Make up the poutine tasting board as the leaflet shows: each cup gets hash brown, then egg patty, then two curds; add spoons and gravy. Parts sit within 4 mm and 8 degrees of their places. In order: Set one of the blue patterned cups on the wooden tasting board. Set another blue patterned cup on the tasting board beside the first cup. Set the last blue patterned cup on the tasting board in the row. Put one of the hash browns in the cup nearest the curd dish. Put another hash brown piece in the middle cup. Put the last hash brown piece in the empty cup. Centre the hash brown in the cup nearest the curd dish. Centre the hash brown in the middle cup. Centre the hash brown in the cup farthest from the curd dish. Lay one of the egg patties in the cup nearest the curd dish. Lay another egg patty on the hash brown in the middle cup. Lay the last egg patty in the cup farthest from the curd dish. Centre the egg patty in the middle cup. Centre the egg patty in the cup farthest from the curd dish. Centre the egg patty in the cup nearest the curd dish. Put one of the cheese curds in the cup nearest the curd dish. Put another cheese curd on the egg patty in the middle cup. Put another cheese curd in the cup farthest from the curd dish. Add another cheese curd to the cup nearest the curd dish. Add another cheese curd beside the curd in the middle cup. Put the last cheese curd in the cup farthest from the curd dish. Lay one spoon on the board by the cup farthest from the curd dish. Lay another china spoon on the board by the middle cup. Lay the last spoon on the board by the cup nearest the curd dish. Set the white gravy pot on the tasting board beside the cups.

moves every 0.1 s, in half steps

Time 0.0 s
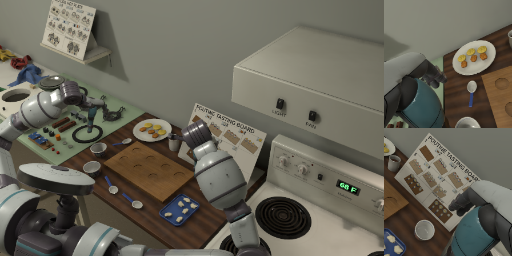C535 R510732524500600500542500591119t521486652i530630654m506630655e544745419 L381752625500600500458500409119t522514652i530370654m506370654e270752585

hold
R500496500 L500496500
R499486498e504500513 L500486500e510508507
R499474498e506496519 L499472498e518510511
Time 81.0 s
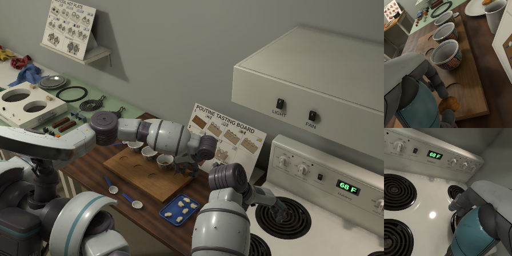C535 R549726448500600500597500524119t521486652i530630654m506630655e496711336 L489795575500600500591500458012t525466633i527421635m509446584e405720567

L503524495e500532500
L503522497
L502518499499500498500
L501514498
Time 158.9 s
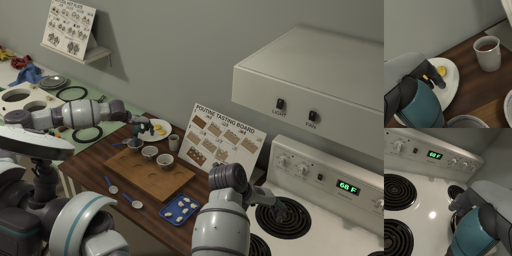C535 R549726448500600500597500524119t521486652i530630654m506630655e496711336 L432793647509599493436500423068t522502653i522382654m508446593e302732592

hold
hold
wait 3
L499500498
L498502494
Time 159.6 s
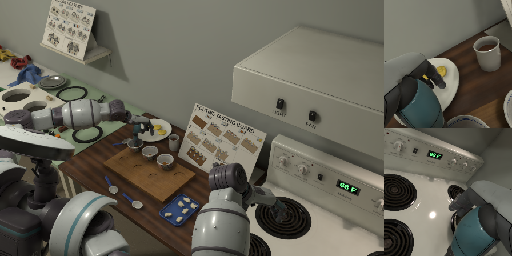C535 R549727448500600500597500524119t521486652i530630654m506630655e496711336 L432793647509599493436500423068t522502653i522382654m508446593e302732592

L498502492
L496502493
L496502495
L498500494t499500501
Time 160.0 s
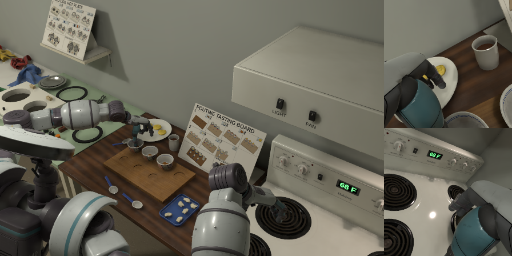C535 R549727448500600500597500524119t521486652i530630654m506630655e496711336 L432793646509599493436500423068t522502653i522382654m508446593e301732592

hold
L501498498
L500484500
L500468500
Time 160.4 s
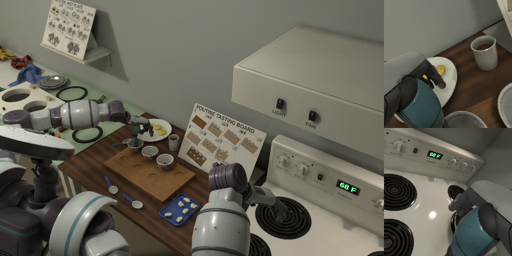C535 R549727448500600500597500524119t521486652i530630654m506630655e496711336 L432792645509599493436500423068t521502654i522382654m508446593e301732592

L500454500
L500454500t501500499
L500470500
hold
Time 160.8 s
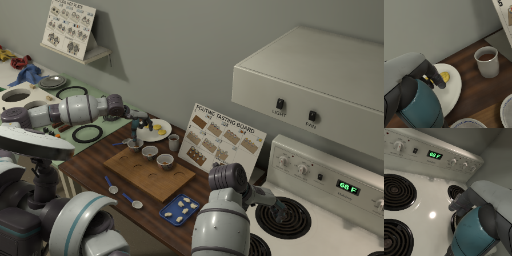C535 R549726448500600500597500524119t521486652i530630654m506630655e496711336 L431783645509599494436501423067t521502653i522382654m508446593e300729592

hold
hold
L501492502t500497500i500503500
L500482500t500493500i500507500e502486501
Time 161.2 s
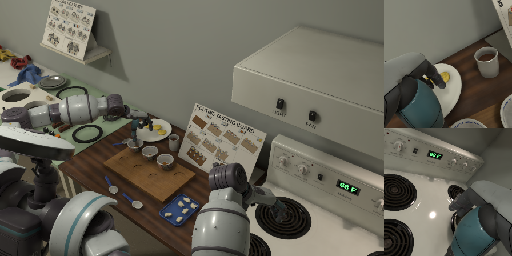C535 R549727448500600500597500524119t521486652i530630654m506630655e496711336 L432783645509599493436501423067t522502653i522383654m508446593e301729592

L501466498t500490500i500510500e498478501
L502452493t500489500i500511500e502474501
L511434472501500504500t500489500i500511500e507466502
L522424448504502507500t500489500i500511500e516456504
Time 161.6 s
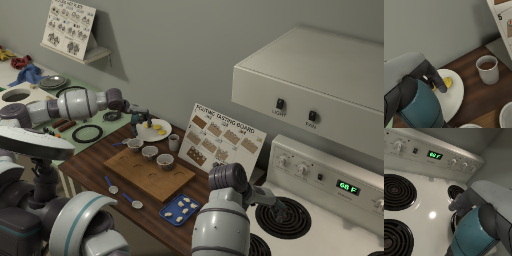C535 R549726448500600500597500524119t521486652i530630654m506630655e496710336 L432773643508599494436500423048t522489653i522395654m508446593e301723592

L529434429507502510500t500489500i500511500
L531448427507500510500t499490500i500511500
L524466441507500508500t500491500i501511500
L516480462t500491500i501510500
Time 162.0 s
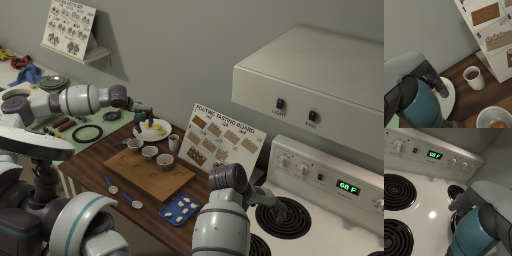C535 R549727448500600500597500524119t521486652i530630654m506630655e496711336 L437762630502600499436501423032t521479653i522407654m508446593e306716593

L507492481501500504500t500492500i500504500
Lt500498500i500503500
L500500500t500498500
Lt501500500m500500499
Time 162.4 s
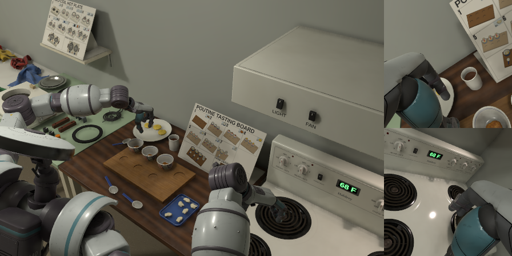C535 R549726448500600500597500524119t521486652i530630654m506630655e496711337 L439761627500600500436500423021t521471653i523414654m508446593e307715593

Lt501495499i501505499m500500498
L501502502t500502500i499496500m500499500
L498512513498500499500t500506500i499492500m500500501
L493528527497500497500t499511501i498488501m500500501
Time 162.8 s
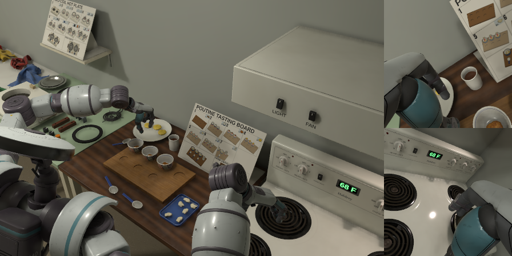C535 R549727448500600500597500524119t521486652i530630654m506630655e496711336 L439761627500600500436500423022t522472653i522412654m508445593e307715593

L487548550494500493500t500512500i499488500e485526498
L484564565493500492500t500512500i500489500e485536498
L480570575493500492500t500512500i500489500e487542498
L481572570493500492500t500512500i500489500e491544498
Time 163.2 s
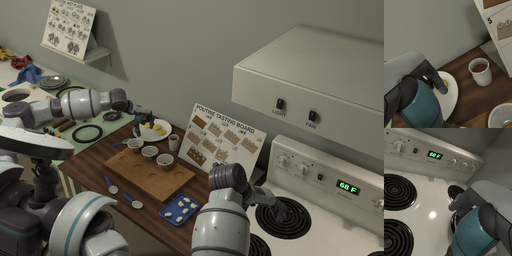C535 R549726448500600500597500524119t521486652i530630654m506630655e496711336 L435775642506600494436499424046t521488653i521396655m508446593e305722593

L487552554496500493500t500512500i500489500
L491536534498500494500t500512500i500489500
L498514515t500509500i500491500
hold
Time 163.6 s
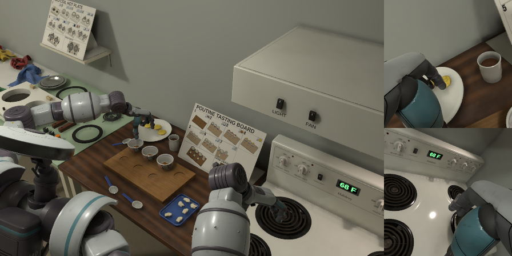C535 R549726448500600500597500524119t521486652i530630654m506630655e496711336 L434782648509599492435500424066t521501653i521383655m508446593e304728593

hold
hold
L498512501
L498524501501500502500
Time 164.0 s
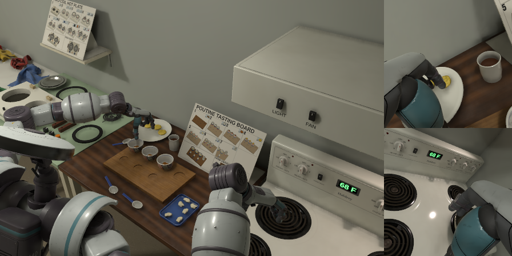C535 R549727448500600500597500524119t521486652i530630654m506630655e496711336 L434783648509599492436500424068t521502653i521382655m508446593e304728593

L499532498
L500534500
L500532500
L500526500
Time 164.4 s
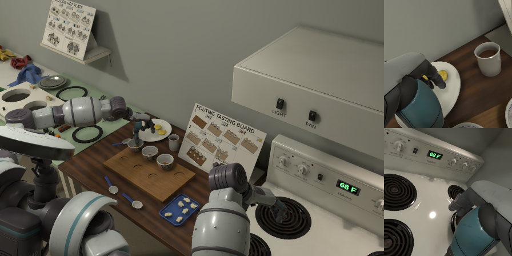C535 R549727448500600500597500524119t521486652i530630654m506630655e496711336 L434790648508599493435500424068t521502653i521382655m508446593e304731592

hold
L500506500
hold
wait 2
L500502500e498494501
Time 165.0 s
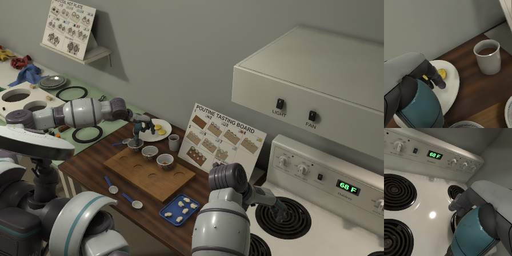C535 R549727448500600500597500524119t521486652i530630654m506630655e496711336 L434791648508599493436500424068t521502653i521382655m508446593e304732592

L500504500
L500504500
L500502500
L500504500
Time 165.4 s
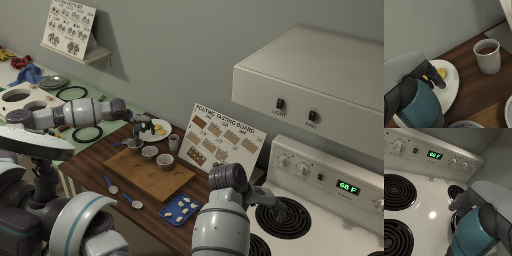C535 R549726448500600500597500524119t521486652i530630654m506630655e496711336 L434792648508599493436500424068t521502653i521382655m508446593e304732592

L500506500
L500506500
L500504500
L500504500
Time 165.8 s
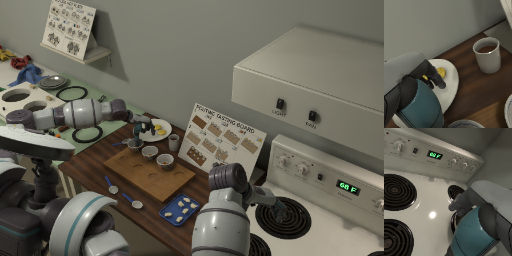C535 R549727448500600500597500524119t521486652i530630654m506630655e496711336 L434793648508599493436500424068t521502653i521382655m508446593e304732592

L500504500
L500504500
L500506500
L500500500
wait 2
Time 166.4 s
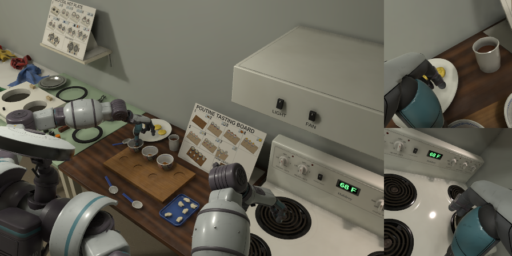C535 R549727448500600500597500524119t521486652i530630654m506630655e496711336 L434793648508599492436499424068t521502653i521382655m508446593e304733592

hold
hold
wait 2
L497502497
L496502495
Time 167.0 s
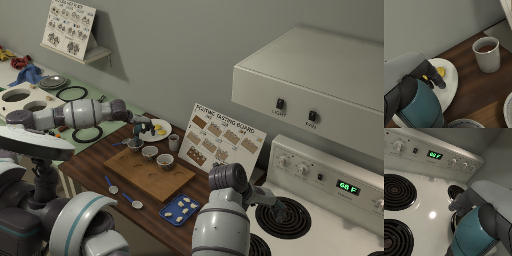C535 R549727448500600500597500524119t521486652i530630654m506630655e496711336 L433793648508599493436499424068t521502653i521382655m508446593e304733592

L498502492
L498502492
L498502494
L499500498
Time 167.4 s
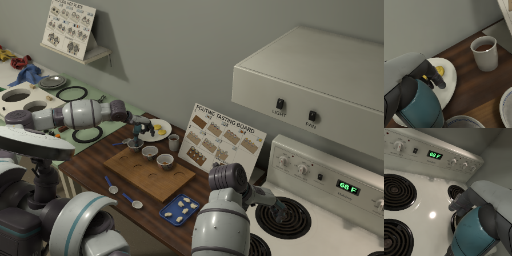C535 R549727448500600500597500524119t521486652i530630654m506630655e496711336 L433793646508599492436499424068t521502653i521382655m508446593e303733592

L500486500
L500468500
L500454500
L500454500
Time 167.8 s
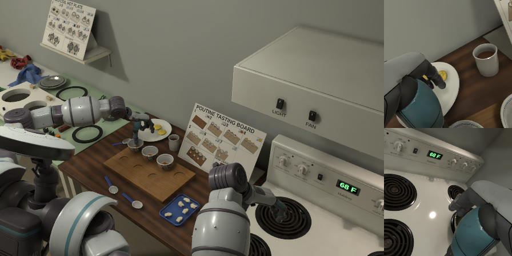C535 R549726448500600500597500524119t521486652i530630654m506630655e496711336 L433786646508599493436500424068t521502653i521382655m508446593e303731592

L500470500
hold
hold
hold
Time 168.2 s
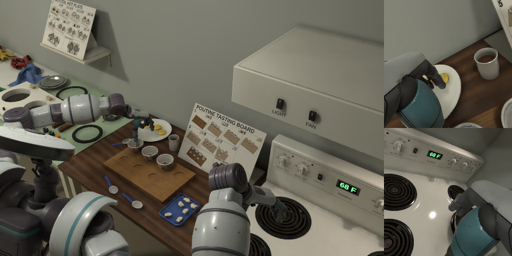C535 R549727448500600500597500524119t521486652i530630654m506630655e496711336 L433784646508599493436500424068t521502653i521382655m508446593e303729592

L500492500t500498500i500501500
L500480500t500495500i500505500e496486499
L499464498t500492500i500508500e498478501
L502452493t500490500i500510500e502474501
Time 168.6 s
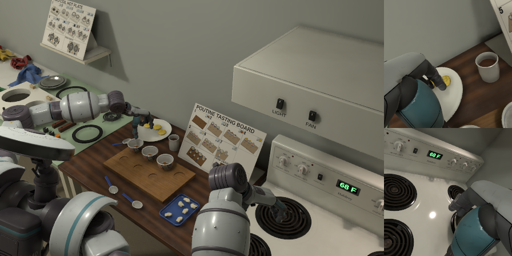C535 R549727448500600500597500524119t521486652i530630654m506630655e496711336 L433780646508599493436500424061t521498653i521387655m508446593e302727592

L510436470503500503500t500489500i500511500e502466501
L519426442506500507500t500489500i500511500e509456502
L522434425509500510500t500490500i500511500
L526446424509500510500t500490500i500511500
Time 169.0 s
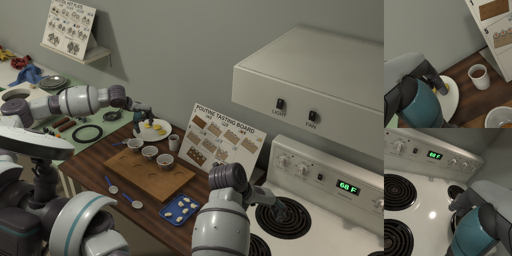C535 R549726448500600500597500524119t521486652i530630654m506630655e496711336 L436765634504600498436501423039t521484653i521402655m508446593e304719593

L519468438507500508500t500491500i501511500
L513478459t500491500i501511500
L505492482t500491500i501506500
Lt500492500i500505500
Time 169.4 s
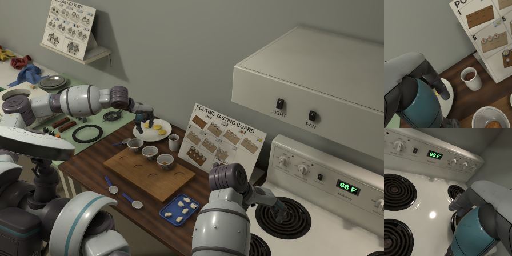C535 R549727448500600500597500524119t521486652i530630654m506630655e496711336 L439761626501600500436501423023t521473653i523413655m508446593e306715593

L500500500t500499499i500504499m500500499
L502500499501500502500t500501500i500502500m500499500
Lt500499500i500501500m500500501
L500500500t500497500i500502500m500500501
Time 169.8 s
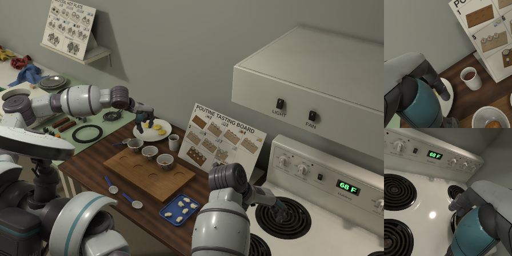C535 R549727448500600500597500524119t521486652i530630654m506630655e496711336 L439761626500600501436501423021t521471653i523415655m508446593e307715593

Lt501495499i501504499m500500499
Lt500501500i501497501m500500503
Lt500515503i500481503m499498522
Lt500531502i506470503m498466553
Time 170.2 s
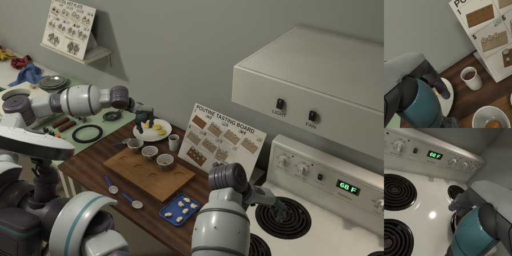C535 R549726448500600500597500524119t521486652i530630654m506630655e496711336 L439761626500600501436501423031t521477655i523405657m508446606e307715593

Lt500536500i509462498m499438556
Lt501527497i507472496m501430537
Lt500516497i506484497m503453511
Lt500509498i503493499m502478501
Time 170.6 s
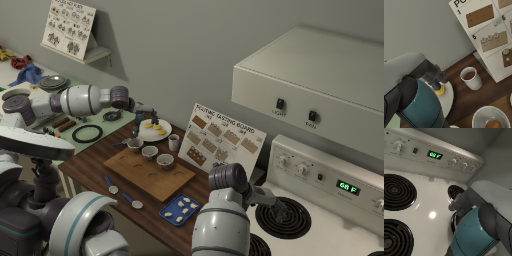C535 R549727448500600500597500524119t521486652i530630654m506630655e496711336 L439761626500600501436500423116t522509653i532371654m509375655e307715593

hold
Lm500497500
Lt500495501i500501500
L494508502t500491501i500504500m500504499
L483520507t500491501i500505500m500507499
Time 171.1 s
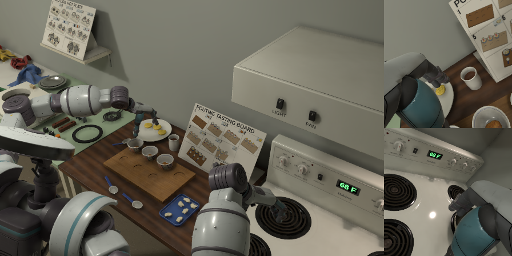C535 R549727448500600500597500524119t521486652i530630654m506630655e496711336 L438761626500600501436501423115t522509653i533375655m509371655e307715593

L468540511i500501499m500510500e467514495
L454556515m500505500e456522492
L447564518i501496498m500504501e449530490
L447564519i501495498e449530488
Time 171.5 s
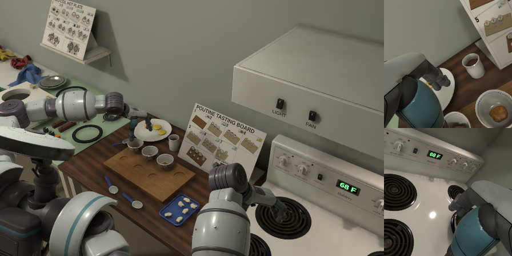C535 R549726448500600500597500524119t521486652i530630654m506630655e496711336 L430772630500600501436501423102t522504653i533382657m509379654e298720591

L457554517t500497501i501492498
L472536510t500499500i500490497m500500499
L485520504i500495498
Lt500501500i500500499
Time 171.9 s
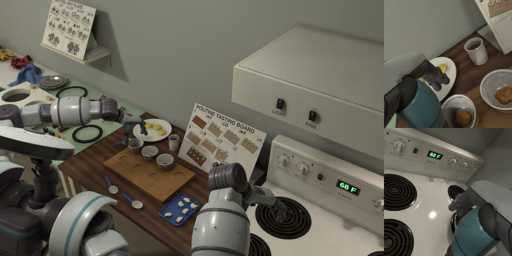C535 R549726448500600500597500524119t521486652i530630654m506630655e496711336 L423781632500600500436501423103t522502653i533377656m509381654e292724590

Li500500499
Li501497498m500500501
Li501496498m500501501
L500512500t500497500i501499498m500504501
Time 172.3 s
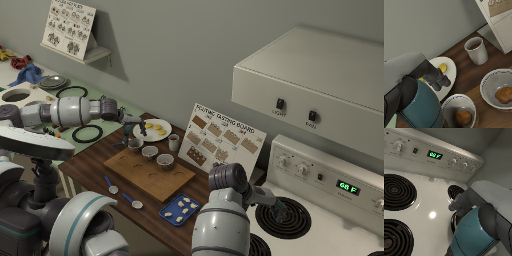C535 R549726448500600500597500524119t521486652i530630654m506630655e496711336 L423781632500600501436501423101t522503654i533382657m509381655e292724590

L500530500t500498500i500492498m500502500
L500540500498500501500t500501500i500491498m500500499
L500538500t500499500i500496499m500501500
L502532499i500505500m500501500
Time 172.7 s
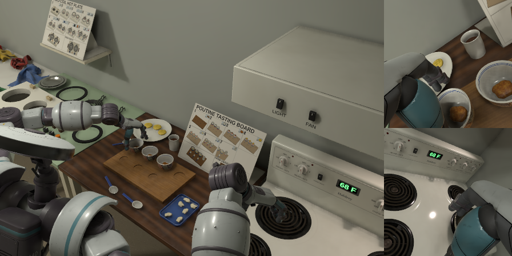C535 R549727448500600500597500524119t521486652i530630654m506630655e496711336 L423788632500600500436500423101t522502654i533377656m509383654e293728590

L501526498i500508499e500506500
L499516498i500495499m500501500
Lt500502500i500490498
Lt500500499i500494499
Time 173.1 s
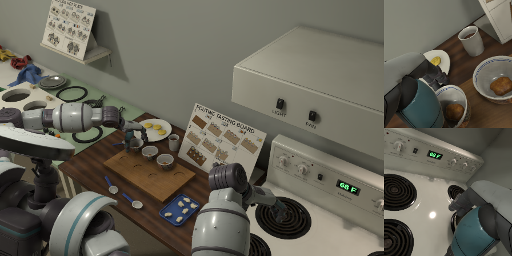C535 R549726448500600500597500524119t521486652i530630654m506630655e496711336 L423791632500600500436500423101t522501654i533374655m509384655e293729590

Li500504499
Lt500499500i500509500
Lt500498500i501500500m500502500
Lt500492501i500500501m500506500
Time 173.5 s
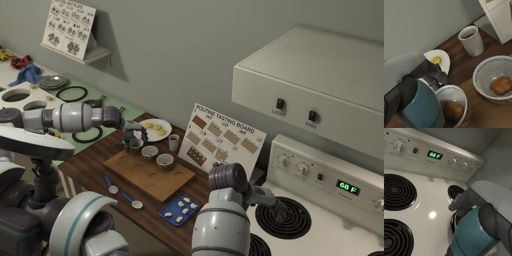C535 R549727448500600500597500524119t521486652i530630654m506630655e496711336 L423791632500600500436500423097t522499653i534379655m509385655e293729590

Lt499495500i500502500m500503500
Lt499495500i500503500m500505500
Lt500497500i500501499m500505500
Lt500497500i500502499
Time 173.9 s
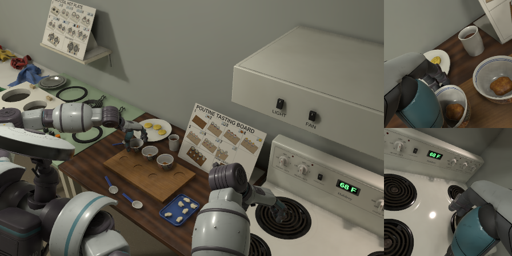C535 R549727448500600500597500524119t521486652i530630654m506630655e496711336 L423791632500600500436500423086t521493653i534381655m509391655e293729590

Lt500497500m500505500
Lt500497500i500504500m500505500
Lt500497500i500506500m500505500
Lt500502500i500506500m500505500
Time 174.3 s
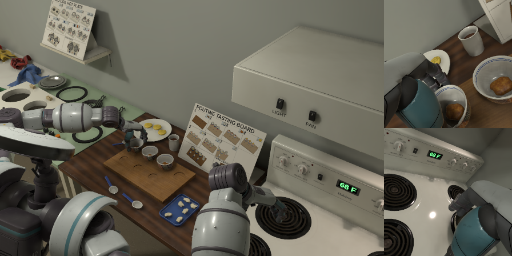C535 R549727448500600500597500524119t521486652i530630654m506630655e496711336 L423791632500600500436500423079t521491653i534387655m509396655e293729590

Li500505500m501500500
Li500505500
Li500506500m500499500
hold
